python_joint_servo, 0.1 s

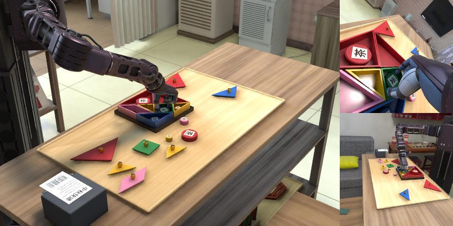R joints 95 65 -124 108 88 -25 -8, 463 -214 40, 0 0 -100, 67 74 0, 24, tips 12 14 104, 13 64 105, 5 37 56, -8 34 50, -18 34 45. Torso joints 616. Base. Camera 459 -1608 838, 1 86 -51, 100 -2 -1
arm.servo_j([1.660, 1.132, -2.156, 1.882, 1.536, -0.438, -0.133])
arm.gripper.move(0.024)
arm.move_thumb(0.012, 0.014, 0.104)
arm.move_index(0.013, 0.064, 0.105)
arm.move_middle(0.005, 0.037, 0.056)
arm.move_ring(-0.008, 0.034, 0.050)
arm.move_little(-0.018, 0.034, 0.045)
torso.move(0.616)
base.move(0.000, 0.000, 0.000)

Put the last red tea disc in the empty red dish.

arm.servo_j([1.691, 1.148, -2.141, 1.904, 1.552, -0.479, -0.133])
arm.gripper.move(0.025)
arm.move_middle(0.005, 0.037, 0.057)
arm.move_ring(-0.008, 0.034, 0.051)
arm.move_little(-0.018, 0.034, 0.046)
